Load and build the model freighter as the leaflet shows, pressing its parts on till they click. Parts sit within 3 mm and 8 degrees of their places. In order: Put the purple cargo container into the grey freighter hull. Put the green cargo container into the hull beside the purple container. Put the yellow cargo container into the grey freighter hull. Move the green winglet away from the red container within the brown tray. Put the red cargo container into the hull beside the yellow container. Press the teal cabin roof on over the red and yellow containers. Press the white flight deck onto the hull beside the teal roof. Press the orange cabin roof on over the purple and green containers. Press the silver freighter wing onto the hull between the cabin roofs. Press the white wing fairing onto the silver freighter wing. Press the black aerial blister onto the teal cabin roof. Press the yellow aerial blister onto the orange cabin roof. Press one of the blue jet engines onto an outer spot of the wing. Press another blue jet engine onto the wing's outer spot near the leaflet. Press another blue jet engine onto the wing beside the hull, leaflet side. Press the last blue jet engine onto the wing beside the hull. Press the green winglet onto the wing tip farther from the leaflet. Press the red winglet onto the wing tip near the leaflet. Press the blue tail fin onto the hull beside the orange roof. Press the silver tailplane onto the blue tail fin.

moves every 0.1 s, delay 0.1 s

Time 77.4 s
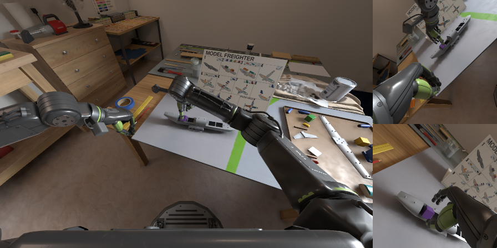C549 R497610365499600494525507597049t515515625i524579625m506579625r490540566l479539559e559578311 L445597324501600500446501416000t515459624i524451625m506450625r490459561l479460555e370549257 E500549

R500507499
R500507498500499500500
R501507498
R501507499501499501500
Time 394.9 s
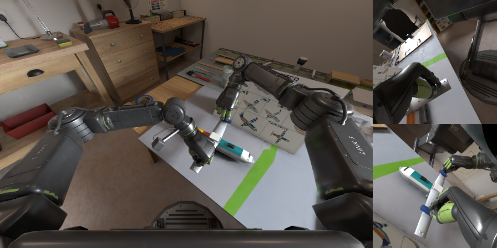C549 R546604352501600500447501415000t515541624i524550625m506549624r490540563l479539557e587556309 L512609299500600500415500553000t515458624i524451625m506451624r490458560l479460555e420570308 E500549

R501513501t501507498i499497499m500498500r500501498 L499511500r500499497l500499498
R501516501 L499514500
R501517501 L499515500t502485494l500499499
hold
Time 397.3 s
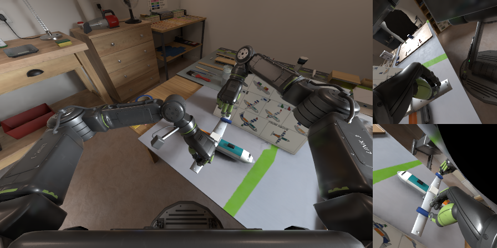C549 R546596352500600500444501417013t515533624i524561625m506561626r490540566l478539559e587553308 L512606298500600500415500553000t515458623i524450625m505450624r490459560l478459554e420569307 E500549

R495493490500522500500e524498488 L481468498t500498500
R493494487500528500500e531501482 L467473498
R492495486500532500500 L456487499
R491495486500534500500 L456497499m500501500
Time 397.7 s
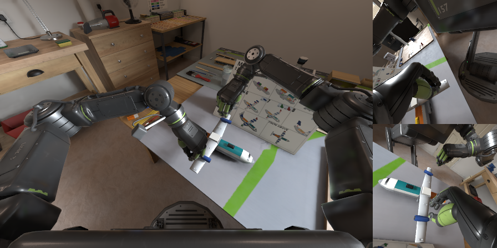C549 R544593348501600500419501442013t515533624i524561625m506561626r490540566l478539559e597553303 L502595298500600501415500553000t515458624i524450625m505450624r490458560l478459554e412562306 E500549

R491495485500534501500 L467500499t500498499
R492494485500534501500 L481500499
R493494486500534501500e526493475 L493500499
R493495486501532501500
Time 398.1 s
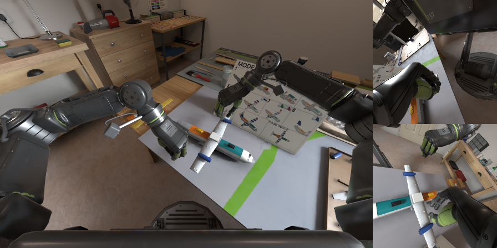C549 R540591342501600500401501490013t515533624i524561625m506561626r490540566l478539559e611553293 L490595298500600500415500553000t515458623i524450625m505451625r490458560l478459554e400563299 E500549

R493495487500529500500
R494496490500524500500
R496497493500517500500 L499499500
R497498495500510501500
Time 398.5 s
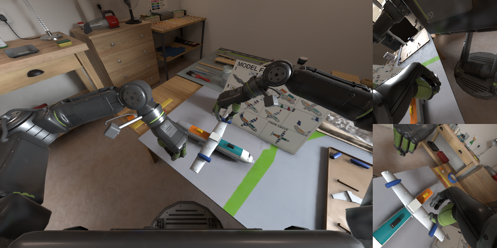C549 R538590337500600500404500529013t515533624i524561625m506561626r490540566l478539559e618550285 L490595298500600500415500553000t515458623i524450625m505451625r490458560l478459554e400563299 E500549

Li499502500
R500499499500501500500
R500499499
Lm501501500
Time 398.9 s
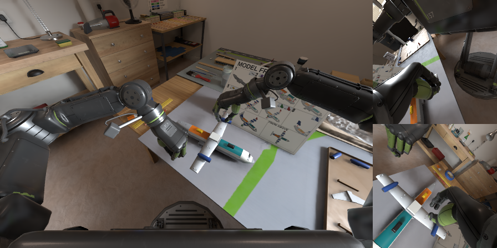C549 R537590337500600500407500535013t515533624i524561625m506561626r490540566l478539559e619550284 L490595298500600500415500553000t515458623i523450626m505451625r490458560l478459554e400563298 E500549

Li500502499 B500500496
B499500483
B498500465
B498499450
B498499441
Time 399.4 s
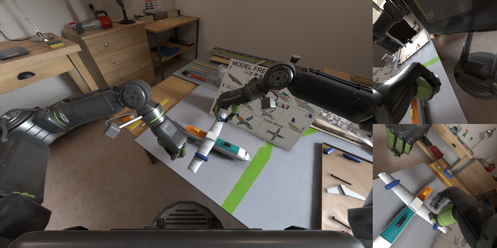C549 R537590336500600500406500535013t515533624i524561625m506561626r490540566l478539559e619550283 L490595298500600500415500553000t515459623i524450625m506451625r490458560l478459554e400563298 E500549

B497499437
B497500440
B498500449
B499500463
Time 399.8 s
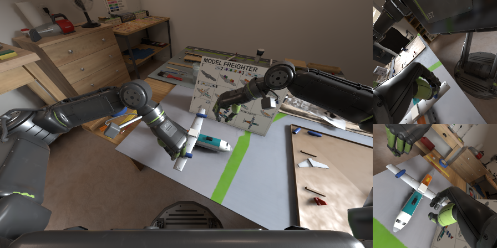C549 R537590336500600500406500535013t515533624i524561625m506561626r490540566l478539559e619550284 L490595298500600500415500553000t515459623i524450625m506451625r490458560l478459554e399563298 E500549

B499500480
hold
hold
Lm499501499
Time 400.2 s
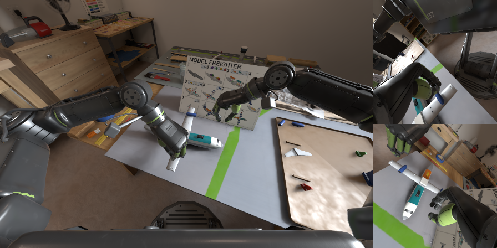C549 R537590337500600500406500535013t515533624i524561625m506561626r490540566l478539559e619550284 L490595298499600500415500553000t515459623i524450625m506451625r490458560l478459554e400563299 E500549

hold
hold
R509499502500502500500
R520500505500503500500
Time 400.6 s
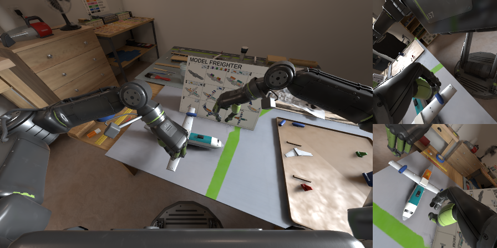C549 R538590337500600500407500535013t515533624i524561625m506561626r490540566l478539559e619550284 L490595298500600500415500553000t515459623i524450625m506451625r490458560l478459554e400563298 E500549

R534501508500505500500
R545502511500507500500
R553502514500509500500
R557502515500510500500
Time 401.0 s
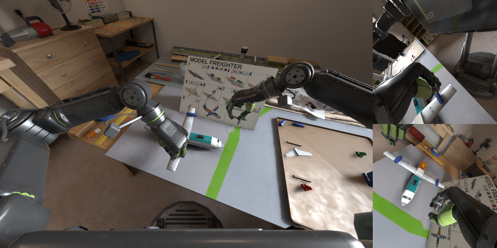C549 R554591341500600500410500544013t515533624i524561625m506561626r490540566l478539559e624551277 L490595298500600500415500553000t515459623i524450625m506451624r490458560l478459554e400563299 E500549

R558502515500510500500e510500481
R559502516500509499500e507499486
R559502516500509499500e505499491
R558502515500510499500e503500493
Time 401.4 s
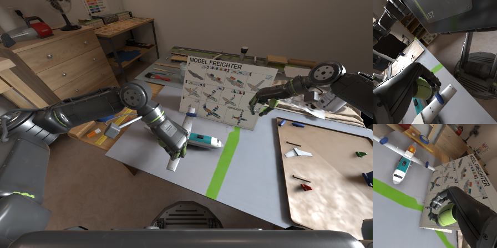C549 R580592349499600500418500557013t515533624i524561625m506561626r490540566l478539559e628552269 L490595298500600500415500553000t515459623i524450625m506451624r490458560l478459554e399563299 E500549

R558501515500510499500e501500498
R559502515500510499500e499501503
R558502516500510499500e497500508
R556503516501509499500
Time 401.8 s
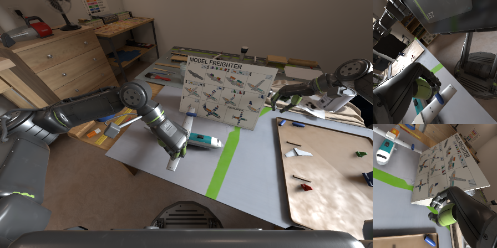C549 R607594356499600500427500569013t515533624i524561625m506561626r490540566l478539559e628552267 L490595298500600500415500553000t515459623i524450625m506451624r490458560l478459554e399563299 E500549

R550509514501508499500
R542517511500507499500
R526525507500504499500
R512529503500502499500
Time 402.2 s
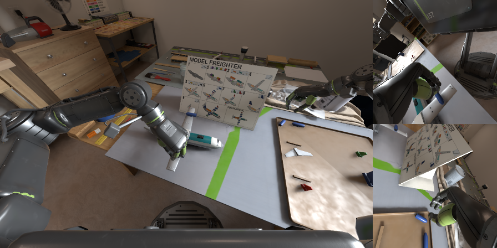C549 R628600362499600500436500576013t515533624i524561625m506561626r490540566l478539559e625553274 L490595298500600500415500553000t515459623i524450625m506451624r490458560l478459554e399563298 E500549

R503525501
R499519500
R498510499
hold
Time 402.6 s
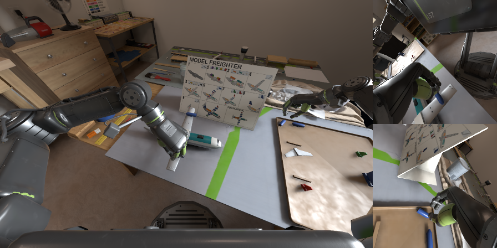C549 R630610362500600499436500577013t515533624i524561625m506561626r490540566l478539559e624558276 L490595298500600500415500553000t515459623i524450625m506451624r490458560l478459554e399563298 E500549

R499499499
hold
hold
R499498499
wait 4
R499497499
hold
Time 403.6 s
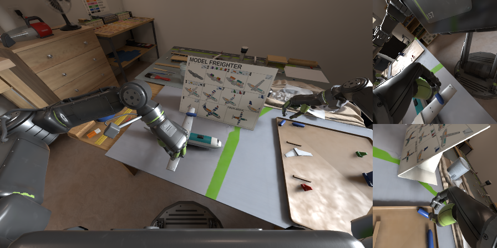C549 R630611363500600500436500577013t515533624i524561625m506561626r490540566l478539559e624558276 L490595298500600500415500553000t515459623i524450625m506451624r490458560l478459554e399563298 E500549

hold
hold
R500508500
R502517501
R501519501
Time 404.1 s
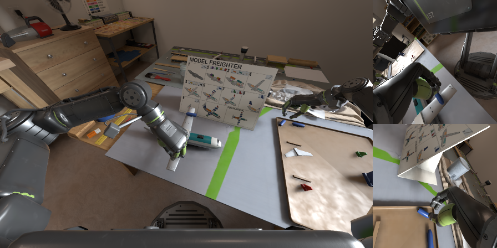C549 R630612363500600500436500577013t515533624i524561625m506561626r490540566l478539559e623559276 L490595298500600500415500553000t515459623i524450625m506451624r490458560l478459554e399563298 E500549

R500515500
R500511500
R500508499
R502504496
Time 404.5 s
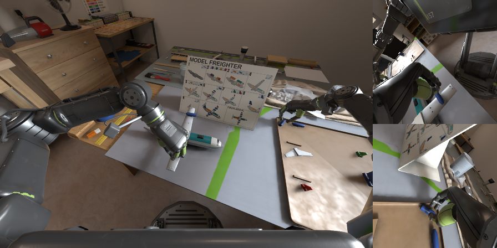C549 R630619363500600500436500577013t515533624i524561625m506561626r490540566l478539559e622562278 L490595298500600500415500553000t515459623i524450625m506451624r490458560l478459554e399563298 E500549

R505500493
R506498492
R505498492
R503498495
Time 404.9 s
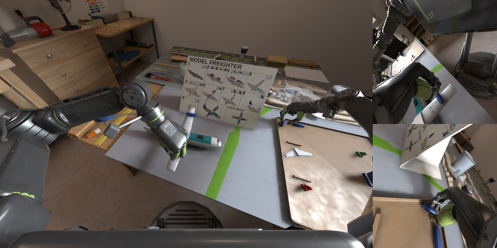C549 R632621361500600500436500577013t515533624i524561625m506561626r490540566l478539559e623562277 L490595298500600500415500553000t515459623i524450625m506451624r490458560l478459554e399563298 E500549

Rt500497500i500503500m500503500
R499493499e501495502
R499487499t500494500i500506500m500505500e502491500
R498482499t500495500i500505500m500505500
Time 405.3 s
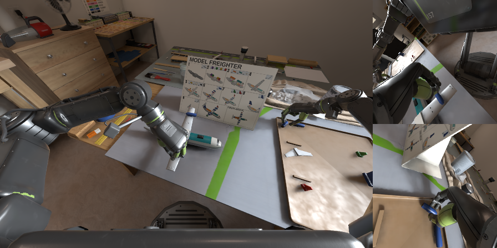C549 R633620360500600500436500577018t515531624i524563625m506563626r490540566l478539559e623561276 L490595298500600500415500553000t515459623i524450625m506451624r490458560l478459554e399563298 E500549

R496480499
R497480500
R497483500t500499500
R498489499
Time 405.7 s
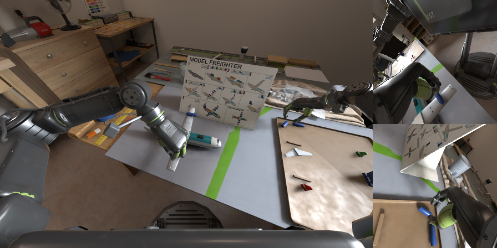C549 R633612360500600500436500577027t515526624i524568625m507568626r490540566l478539559e624558274 L490595298500600500415500553000t515459623i524450625m506451624r490458560l478459554e399563298 E500549

hold
hold
hold
hold
R498507500
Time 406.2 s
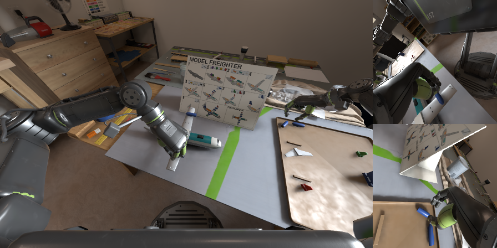C549 R632610360500600500436500577028t515525624i524568625m507568626r490540566l478539559e625557274 L490595298500600500415500553000t515459623i524450625m506451624r490458560l478459554e399563298 E500549

R498515500
R499520499500501500500
R499521499501502500500
R499518499
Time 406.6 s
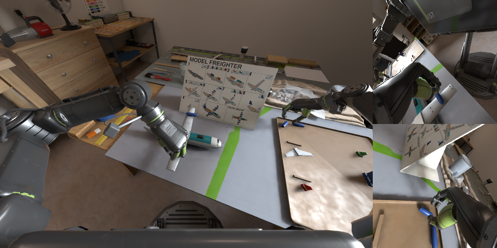C549 R632616360500600500437500577028t515525624i524568625m507568626r490540566l478539559e624559275 L490595298500600500415500553000t515459623i524450625m506451624r490458560l478459554e399563298 E500549

R500512499
R499505499
R499500499500500500500
hold
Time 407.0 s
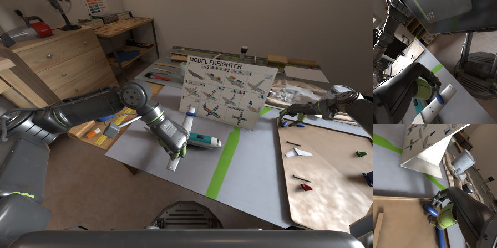C549 R632622360500600500438500578028t515525624i524568625m507568626r490540566l478539559e624562275 L490595298500600500415500553000t515459623i524450625m506451624r490458560l478459554e399563298 E500549

R499498499
Rt500505500i500496500m500494500
hold
Ri500496500m500494500
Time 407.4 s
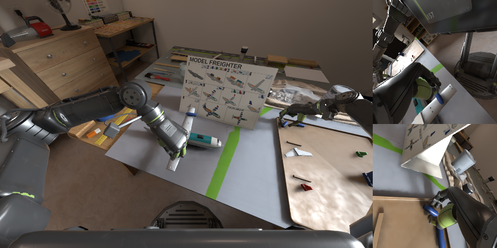C549 R632622360500600500438500578023t515528624i524566625m507565626r490540566l478539559e624562275 L490595298500600500415500553000t515459623i524450625m506451624r490458560l478459554e399563298 E500549

Rt500504500i500496500m500494500
Ri500496500m500494500
Rt500504500i500496500m500494499
Rt500499500i500495500m500499499
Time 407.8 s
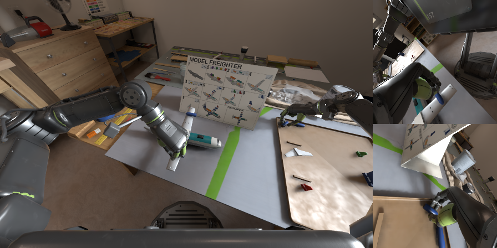C549 R632622360500600500438500578013t515531624i524561625m507559626r490540566l478539559e624562275 L490595298500600500415500553000t515459623i524450625m506451624r490458560l478459554e399563298 E500549

Rt500501500i500499500m500498499
Rt500507498i499499499m499496498r500500499
Rt501512497i499498499m499494498r500500497l501500498
R499498499t501515495i499495498m499493497
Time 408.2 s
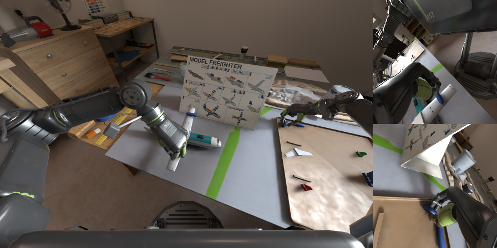C549 R632622360500600500438500578012t515532624i524560625m506558625r491540566l478539559e624562275 L490595298500600500415500553000t515459623i524450625m506451624r490458560l478459554e399563298 E500549

R499495499t501513496r500500497l501501497
R499490500i499494498m500493497r500500497
R499484500l500500498
R499479499r499500497l500500498
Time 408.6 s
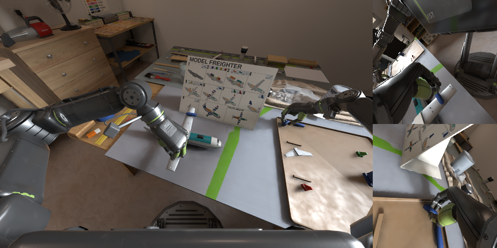C549 R632620361500600500437500578010t515533624i524560625m506557625r491540562l479540556e624561275 L490595298500600500415500553000t515459623i524450625m506451624r490458560l478459554e399563298 E500549

R499470498
R499461499r500500497l500501498
R499459500e501483500
R499460500t500512496r500501498l500501498
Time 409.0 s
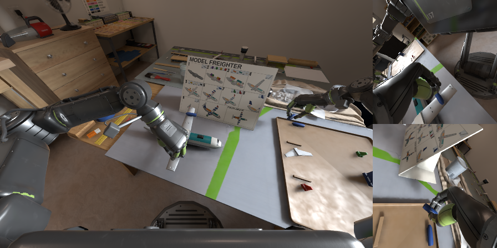C549 R632606360500600500438500578010t515533624i524560625m506557625r490540559l479540553e625557273 L490595298500600500415500553000t515459623i524450625m506451624r490458560l478459554e399563298 E500549

R499468499
R499479499
R499488499r500501499l500501499
R499495499
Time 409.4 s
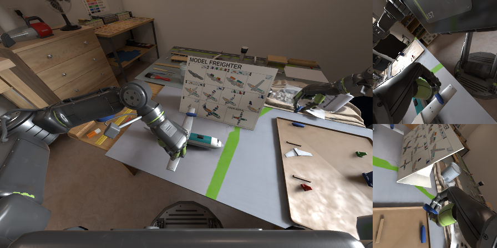C549 R632595360500600500438500578010t515533624i524559625m506557625r490541557l478541552e625552273 L490595298500600500415500553000t515459623i524450625m506451624r490458560l478459554e399563298 E500549

hold
Rr499501499
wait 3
B502504500
B507515501
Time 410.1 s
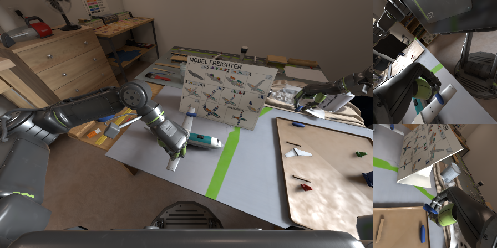C549 R632595360500600500438500578010t515533624i524559625m506557625r489542556l478542551e625552273 L490595298500600500415500553000t515459623i524450625m506451624r490458560l478459554e399563298 E500549

B512527502
B514531503
B511526502
B505513501
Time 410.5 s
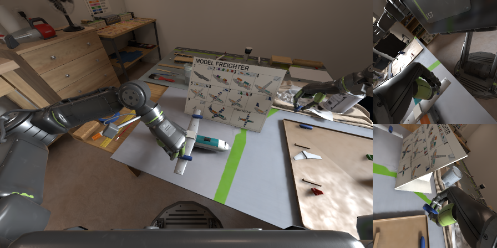C549 R631594361500600500437500578010t515533624i524559625m506557625r489542556l478542551e625552274 L489595298500600500415500553000t515459623i524450625m506451624r490458560l478459554e398563298 E500549

hold
hold
hold
hold
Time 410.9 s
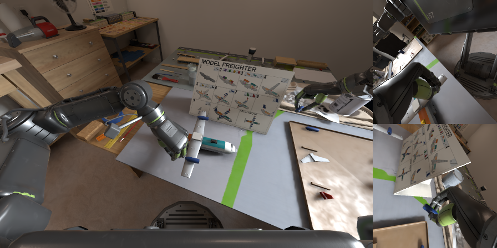C549 R633595360500600500438500578010t515533624i524559625m506557625r489542556l478542551e625552273 L490595298499600500415499553000t515459623i524450625m506451624r490458560l478459554e399563299 E500549

hold
hold
hold
hold
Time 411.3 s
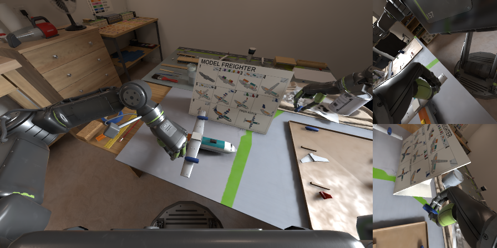C549 R632595360500600500437500578010t515533624i524559625m506557625r489542556l478542551e626552273 L490595298500600500415500553000t515459623i524450625m506451624r490458560l478459554e399563298 E500549

R499489499 L506499498500496500500
R496478499500499500500 L512499496500491500500
R485472494500493500500 L520499494500485500500
R472473488500485500500 L526501492500482499500
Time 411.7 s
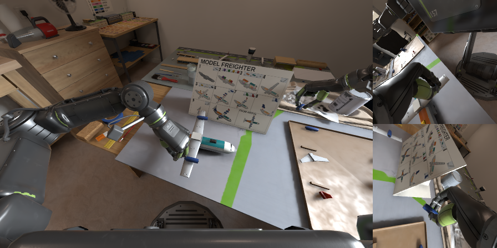C549 R632590360500600500437500578010t515533624i524559625m506557625r489542556l478542551e625551274 L492595297499600500412499547000t515459623i524450625m506451624r490458560l478459554e400563299 E500549

R458483481500477500500 L522510493501485499500
R446493477500471500500 L514518495501490499500
R441499476500469500500e502502495 L506520497500494499500
R440499477500468500500e499500502 L501516499
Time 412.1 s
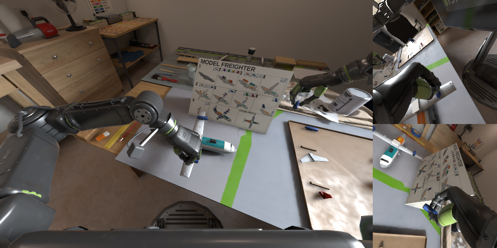C549 R615583353500600501416500554010t515533624i524559625m506557625r489542556l478542551e626550271 L502600295500600500404500527000t515459623i524450625m506451624r490458560l478459554e405564302 E500549

R439499479500467501500e495500510 L499509499500500500500
R438500480499466501500
R438499482499466501500
R438499485500466501500
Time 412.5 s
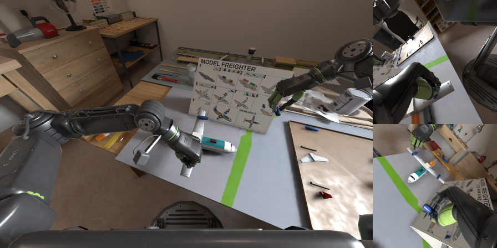C549 R589583344501600501400501507010t515533624i524559625m506557625r489542556l478542551e625550274 L502604295500600500403500525000t515459623i524450625m506451624r490458560l478459554e405566302 E500549

R438499488500465500500e477500533
R438499491500465500500e471498537
R439499495500465500500e463497541
R440500499500466500500
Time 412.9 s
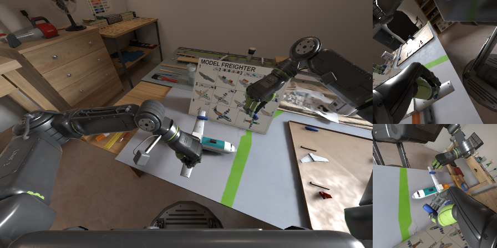C549 R562583339500600502410501456010t515533624i524559625m506557625r489542556l478542551e615550288 L503604295500600500403500525000t515459623i524450625m506451624r490458560l478459554e405566301 E500549

R441498504500466500500
R442499507500466500500e439494539
R443503507500467500500e435488533
R447508507501469500500e434486526
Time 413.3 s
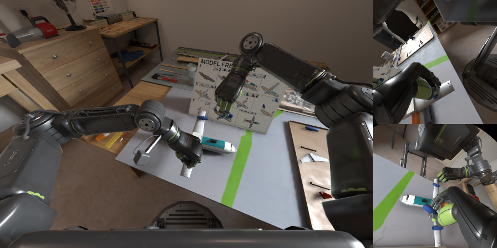C549 R536584340500600501445501416010t515533624i524559625m506557625r489542556l478542551e592549306 L503604295500600500403500525000t515459623i524450625m506451624r490458560l478459554e405566301 E500549

R458518505501475500500e446493516
R472526503501483500500
R486530502501491500500
R494530500501496500500
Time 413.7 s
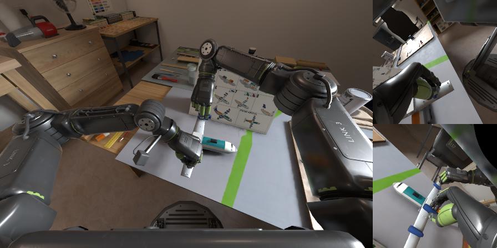C549 R518591343500600501480501402010t515533624i524559625m506557625r489542556l478542551e570546314 L503604295500600500403500525000t515459623i524450625m506451624r490458560l478459554e406566301 E500549

R499526499
R500520499
R501510499
hold
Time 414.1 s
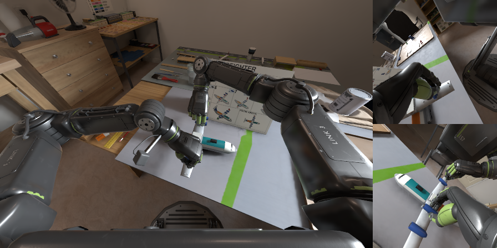C549 R516603343500600502484502401010t515533624i524559625m506557625r489542556l478542551e567552314 L503604295500600500403500525000t515459623i524450625m506451624r490458560l478459554e406566301 E500549

hold
hold
hold
R500499499
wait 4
R501499499 L501499499
hold
hold
